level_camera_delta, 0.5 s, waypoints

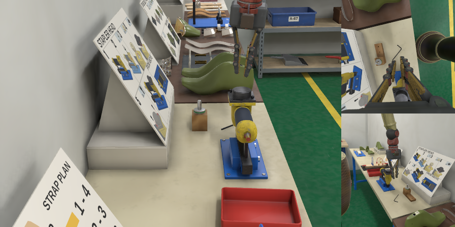R 187 372 1204, -6 99 13, 98 8 -19, 13. Base. Camera 1355, -1 39 92, 100 3 0

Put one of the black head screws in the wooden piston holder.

R502476384488473495500 B500500500
